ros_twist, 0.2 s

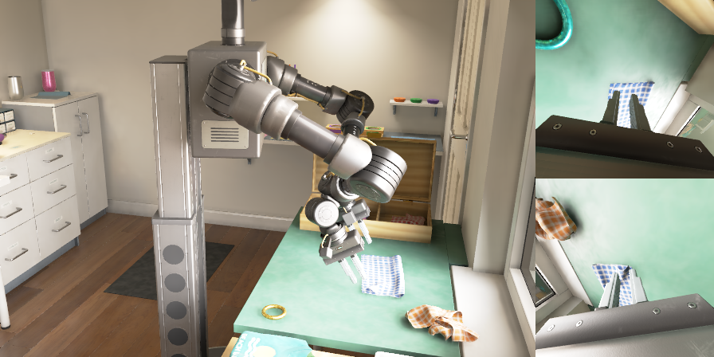R 398 -177 52, 50 -4 -87, -85 15 -50, 18. L 444 55 51, 48 -14 -86, 85 -15 50, 18. Base. Camera 209 -1473 742, -4 95 -31, 100 4 1

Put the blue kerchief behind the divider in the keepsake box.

right_twist: {linear: {x: 0.000, y: 0.002, z: 0.000}, angular: {x: 0.01, y: 0.00, z: 0.01}}
right_gripper: {position: 0.018}
left_twist: {linear: {x: 0.000, y: 0.000, z: 0.000}, angular: {x: 0.00, y: 0.00, z: 0.00}}
left_gripper: {position: 0.018}
cmd_vel: {linear: {x: 0.000, y: 0.000}, angular: {z: 0.00}}
